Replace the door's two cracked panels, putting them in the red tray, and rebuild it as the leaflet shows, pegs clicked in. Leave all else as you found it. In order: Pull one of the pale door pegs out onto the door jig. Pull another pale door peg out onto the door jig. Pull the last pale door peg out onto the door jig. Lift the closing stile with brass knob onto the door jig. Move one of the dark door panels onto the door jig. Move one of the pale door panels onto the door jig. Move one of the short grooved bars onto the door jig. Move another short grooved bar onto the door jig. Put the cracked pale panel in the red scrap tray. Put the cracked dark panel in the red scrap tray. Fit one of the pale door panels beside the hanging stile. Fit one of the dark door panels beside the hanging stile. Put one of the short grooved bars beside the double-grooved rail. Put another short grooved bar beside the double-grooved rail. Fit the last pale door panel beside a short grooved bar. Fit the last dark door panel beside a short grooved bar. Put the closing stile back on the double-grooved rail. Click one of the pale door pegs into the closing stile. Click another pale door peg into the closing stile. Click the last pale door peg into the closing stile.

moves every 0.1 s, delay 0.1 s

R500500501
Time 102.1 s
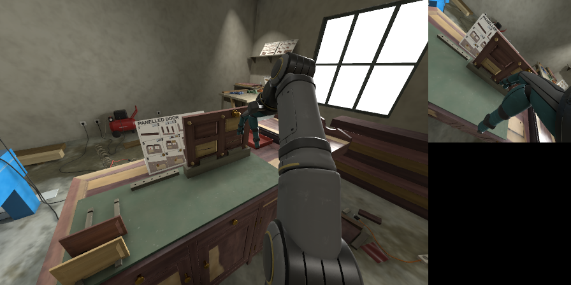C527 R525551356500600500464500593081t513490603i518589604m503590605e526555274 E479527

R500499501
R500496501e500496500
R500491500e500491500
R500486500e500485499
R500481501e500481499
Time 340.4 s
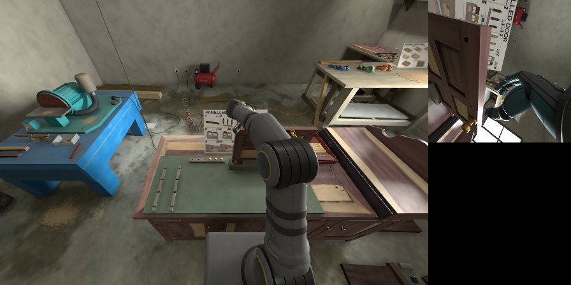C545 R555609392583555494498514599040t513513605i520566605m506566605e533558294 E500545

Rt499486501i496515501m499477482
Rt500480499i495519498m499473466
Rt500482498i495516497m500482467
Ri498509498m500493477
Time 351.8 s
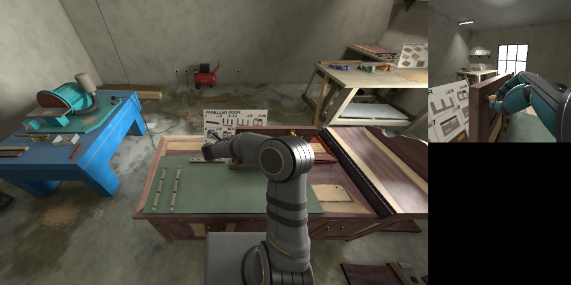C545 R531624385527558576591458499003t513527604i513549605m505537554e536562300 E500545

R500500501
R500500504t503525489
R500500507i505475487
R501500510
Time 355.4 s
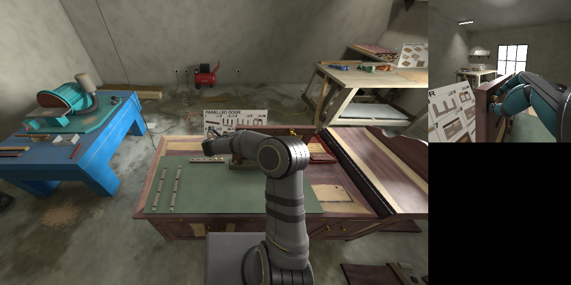C545 R531624390528558576591458498011t511522604i513555605m505537554e536565304 E500545

Ri500506500m500499506
R500500499i500502500m500500505
R500501495500499500500t502498500i500498500m500500505
R500501490t502498500
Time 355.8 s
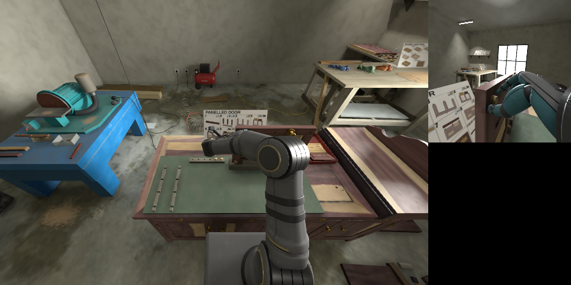C545 R531624390528558576591458499016t512520605i513562605m505536560e536565304 E500545

R500500485
R500500481
R500501479500499500500t501500500
R496505481498497497500t500501500i500499500
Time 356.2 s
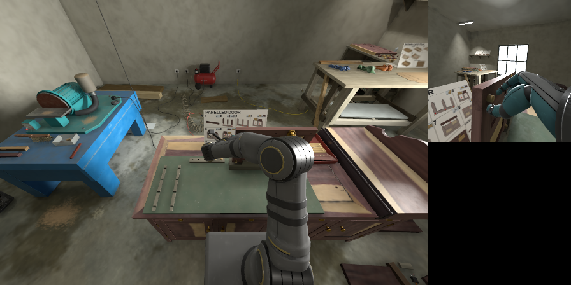C545 R531624385528558577591458499017t514519605i513559605m505537562e536563301 E500545

R488511487494492492500t499501500
R479518492491487486500
R473524495488482483500t499501500
R471527497487480481500
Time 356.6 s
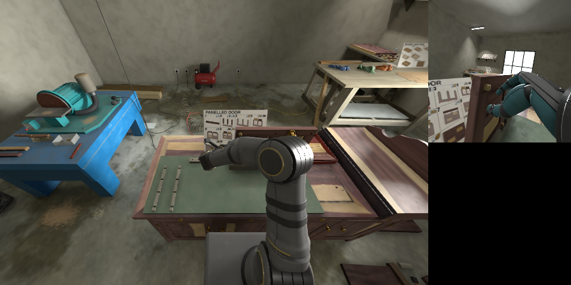C545 R527628380526560576586451510016t513519605i513559605m505537562e535562300 E500545

R472528499486479480500
R474528501486479479500
R477527503486479479500
R481525506486479480500
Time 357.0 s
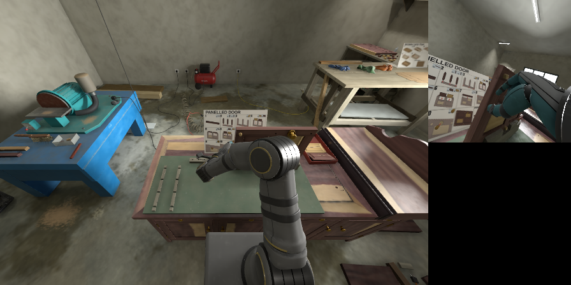C545 R516639379523567570562434542015t513520605i513559605m505537562e531565304 E500545

R484525509486479480500
R487524512486479480500
R488525514487479480500
R491524515487479480500
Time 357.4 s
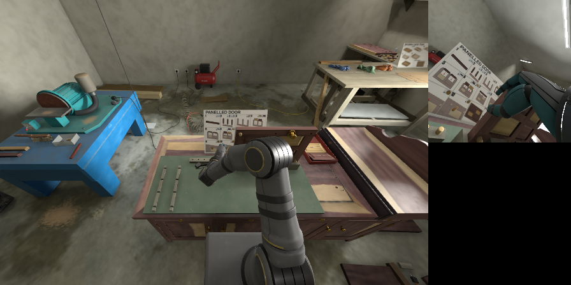C545 R510648381524572565535431564015t513520605i513559605m505537562e530568306 E500545

R492524517486479480500
R493523518486479480500
R494523518486479480500
R494523518486479480500
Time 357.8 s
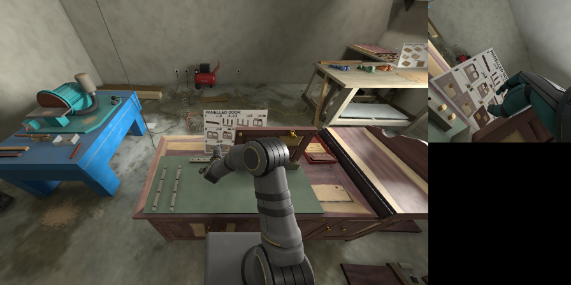C545 R506658388528577558494441581015t513520605i513559605m505537562e529571309 E500545

R494523518486479480500
R494523518486479480500
R494523518486479480500e501512509
R494523518487479480500
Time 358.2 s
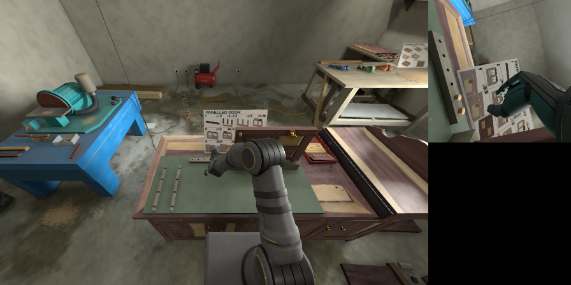C545 R504666394534578552460462583015t513520605i513559605m505537562e529574311 E500545

R494524518487479480500
R493524517487480481500
R494525515488483483500
R495526511491487487500
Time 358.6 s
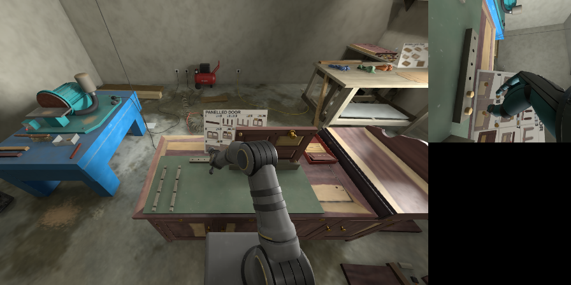C545 R502675400540577549433488574015t513520605i513559605m505537562e527580315 E500545

R497526507494492492500
R499522503497496497500
R500512501499498499500
R501504500
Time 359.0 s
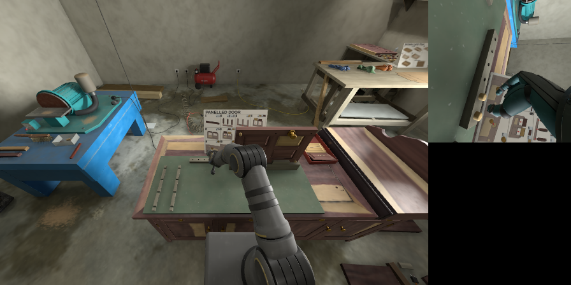C545 R501684403543577547426501567015t513520605i513559605m505537562e523587317 E500545

hold
hold
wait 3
R501505500
R501510500
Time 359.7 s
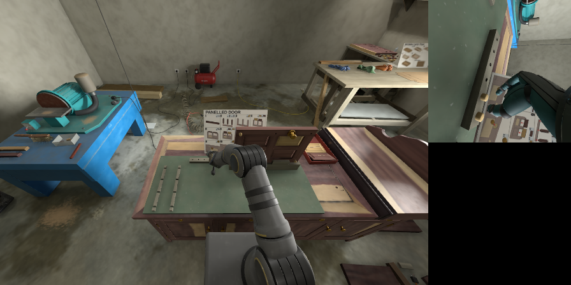C545 R501685403543577548425501567015t513520605i513559605m505537562e523587318 E500545

R500514500
R500513500
R500509500
hold
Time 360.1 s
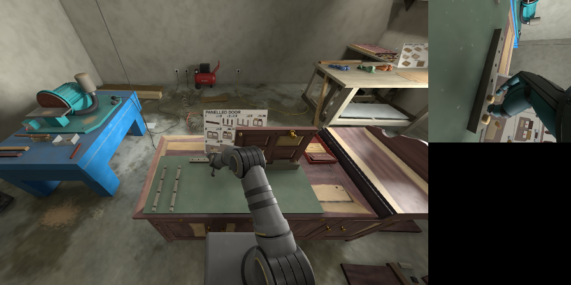C545 R501689403543577548426501567015t513520605i513559605m505537562e523591319 E500545

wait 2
Rt500503500i500498500
Rt500505500i500496500
Rt500505500i500496500
Rt500504500i500496500
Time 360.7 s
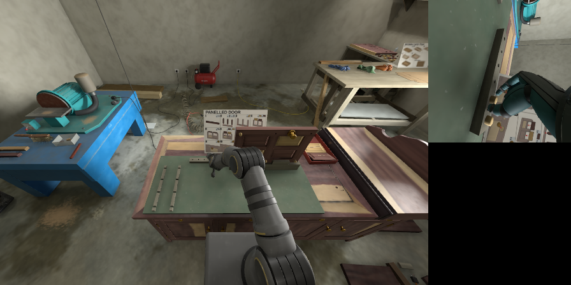C545 R501690403543577548426501567013t513521605i513558605m505537562e523592320 E500545

Rt500504500i500496500
Rt500504500i500495500
Rt500505500i500495500
Rt500499500
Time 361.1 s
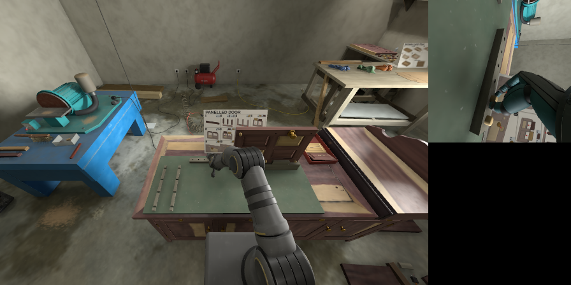C545 R501690403543577548426501567006t513526605i513553605m505537562e523592320 E500545

Rt500504499i500496499
Rt501509497i501493497m500500498
Rt501513496i502491496m500500497
hold
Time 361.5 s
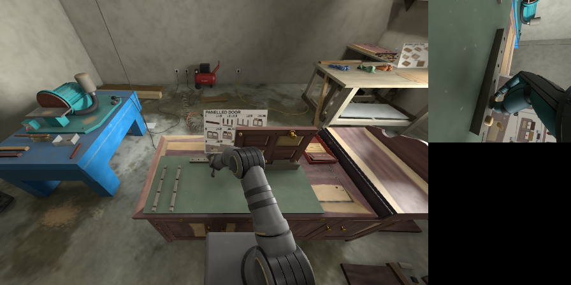C545 R501690403543577548426501567004t513527605i513550605m505537562e523592319 E500545

Ri502490497m500500497
hold
Rm500500497
hold
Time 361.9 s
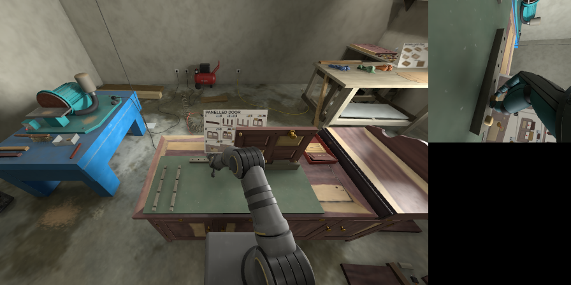C545 R501690403543577548426501567003t512528604i514550605m505537559e523592320 E500545

hold
R501487500t502510497i501491497m500500498
R501474499501501501500t502509497m500500498
R503464495504505505500i501492498m500500498
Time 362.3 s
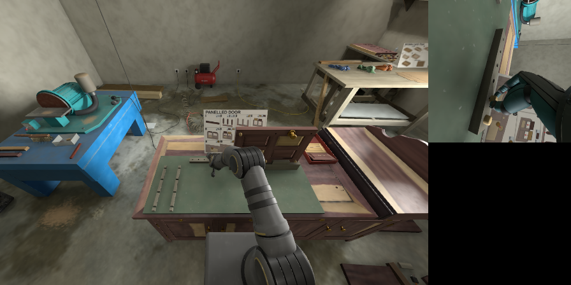C545 R501688403543577548426500567003t513528604i514550605m505537556e523591319 E500545

R505463489506510510500t501508498i500493498m500500498e514471489
R507465484510515516500m500501498
R508467480512518519500t501507498
R509469478513520520500
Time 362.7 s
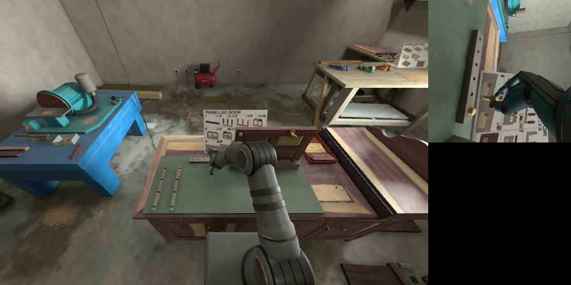C545 R502675399539578549436485575003t513528604i513551606m506538553e527581315 E500545

R510469478513521521500
R509470478514522521500
R509470478514522521500m500500501
R509470477514521520500
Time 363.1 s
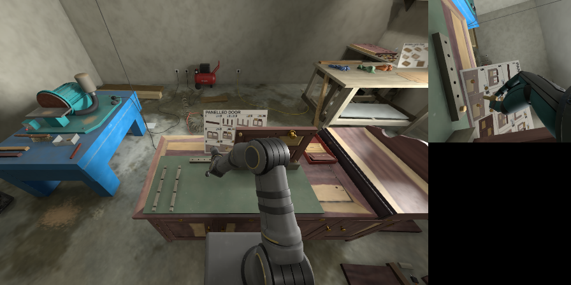C545 R505664391532579553464458583004t513528604i513551605m506538553e531573311 E500545

R510470478514521520500
R511471478514521521500
R513471479514522521500
R516471480514522521500
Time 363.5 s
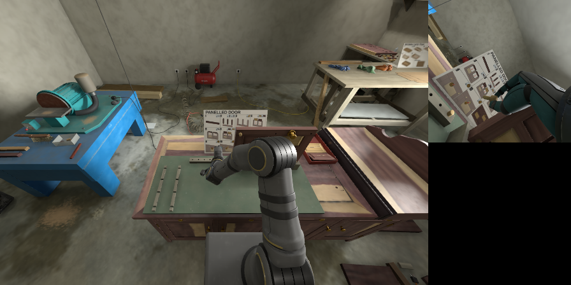C545 R508653383526576559499439579004t513528604i513551606m506538554e532568306 E500545

R521472481513522521500
R530474483513521521500
R540476486513521520500
R552478491513521520500
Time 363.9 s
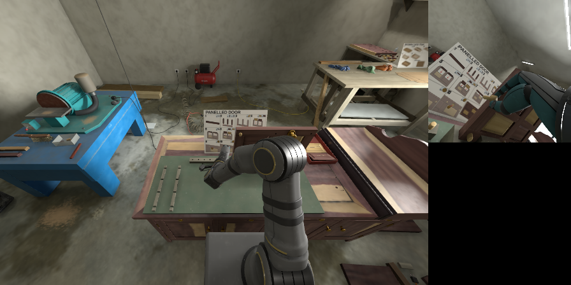C545 R516643376522572565535432564004t513528604i513551606m506538554e533563301 E500545

R561480494513521519500
R567482496513520519500e519488483
R568483497513519518500e519489482
R569483497512519518500
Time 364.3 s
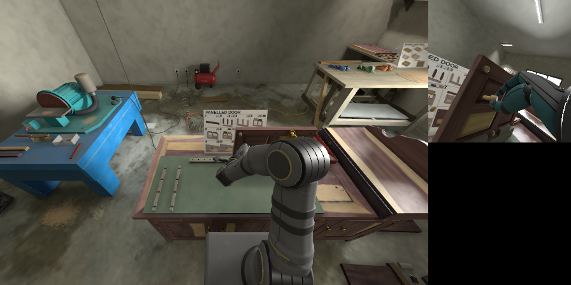C545 R534637374523567570562434543004t513528604i513551606m506538554e538558295 E500545

R568482498512519518500
R566482499511518518500
R563482501511516516500
R554483507509513513500
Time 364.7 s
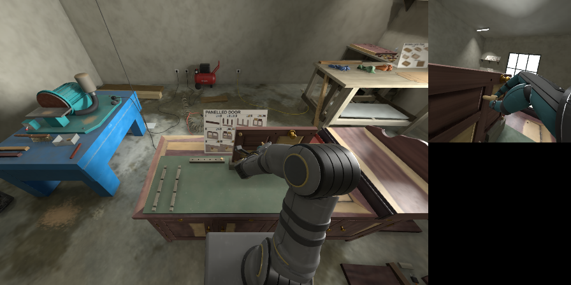C545 R562629374524561575585449514004t513528604i513551606m506538554e543555288 E500545

R544484511506510509500
R527490515503506506500
R513495515
R503499511
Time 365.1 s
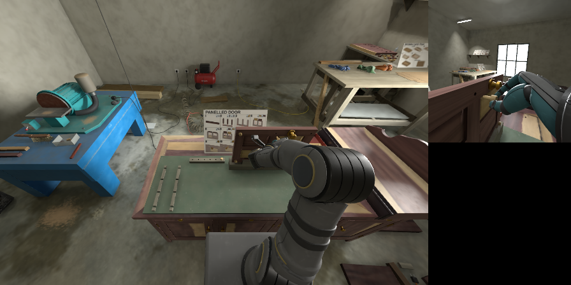C545 R575624377526558577591458501004t513528604i513551606m506538554e546554285 E500545

hold
hold
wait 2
Rt500507498
hold
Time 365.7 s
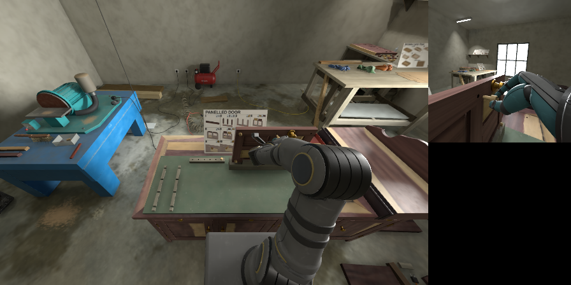C545 R576624379526559577591458501004t513528604i513551606m506538554e546554287 E500545

hold
R499500503501501500500
R498500506501502500500
R498501508501503500500
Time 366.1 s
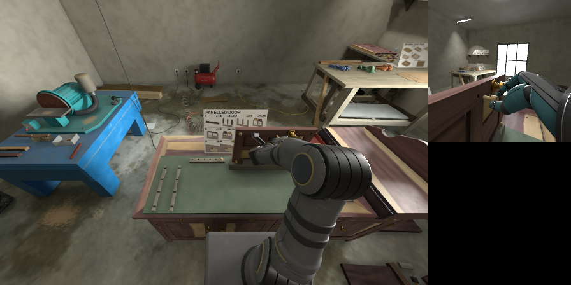C545 R576624379527558577591458500004t513528604i513551606m506538554e546555287 E500545

R499501508501502500500
R500500508
R500500509
R500499509
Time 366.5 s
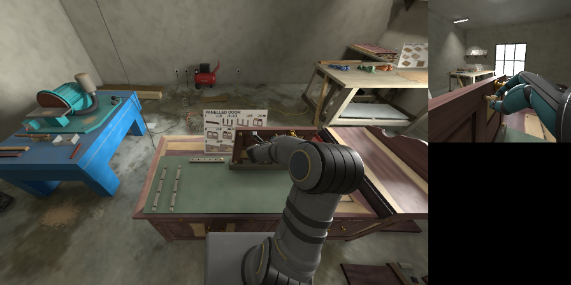C545 R575624382529557577591458497004t513528604i513551606m506538554e547556290 E500545

R500500508
R500500506
hold
hold
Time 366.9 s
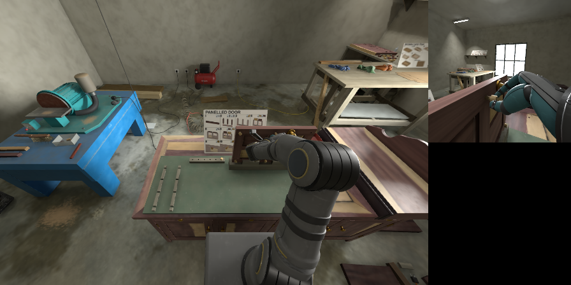C545 R575624385529557577591458497004t513528604i513551606m506538554e547557292 E500545

hold
Rt501509498i502490497m500499501
Rt502517494i503482493
Rt503525489i505474487
Rt503525489m500500499
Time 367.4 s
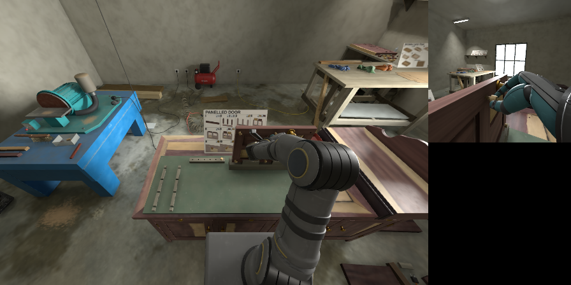C545 R575624385529557577591458497003t513528604i513551605m506537554e547557292 E500545

R500500505t503526489i505474487m500501499
R500500509
R500500513
R501500514
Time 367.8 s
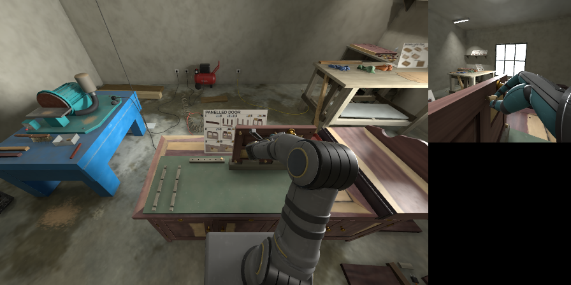C545 R575624386529557577591458497002t513529604i513550605m506538554e547558293 E500545

R501500514
R500501514
R500501512
Rt507525489m500500499
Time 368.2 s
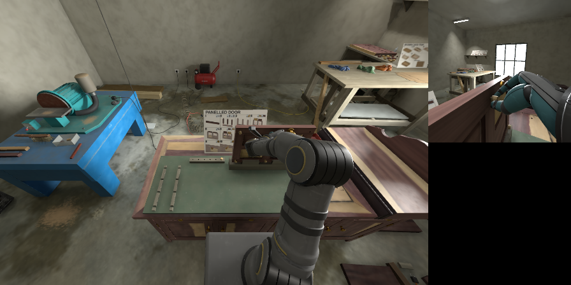C544 R575624390529557577591458497002t510530604i513550605m506538553e548559296 E500545

hold
hold
R501501502500500500500
Rt508526488
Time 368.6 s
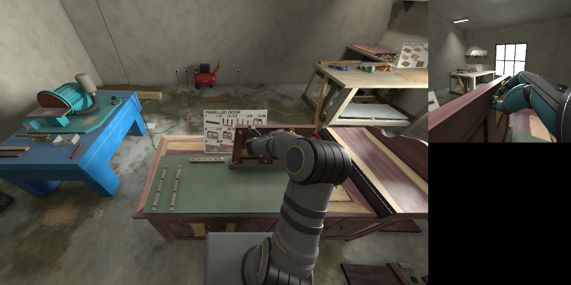C544 R575624391529557577591458497002t510529604i513550605m506538553e548560296 E500545

hold
hold
R501500501
hold
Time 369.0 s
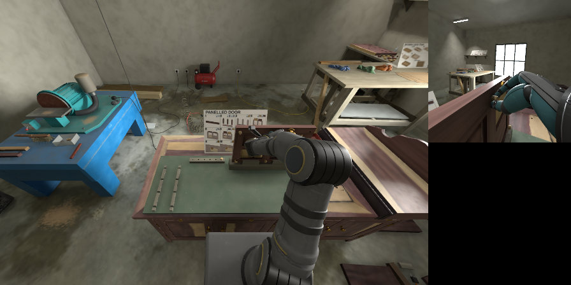C545 R576624390529557577591458497002t510529604i514550605m506538553e548559295 E500545

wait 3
Rt504514495i502486495
Rt499500500i500499500
Rt500499500i500501500
Rt500499500i500502500
